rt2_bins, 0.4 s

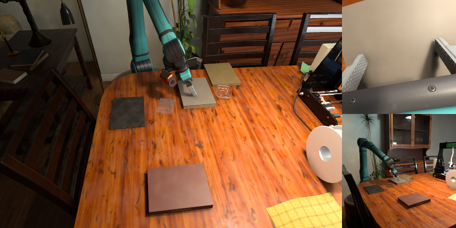R 531 263 37, 0 43 -90, 100 -1 0, 109. Camera 1381 57 680, -71 8 -69, 11 99 0

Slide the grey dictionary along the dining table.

0 77 117 128 128 128 128 0
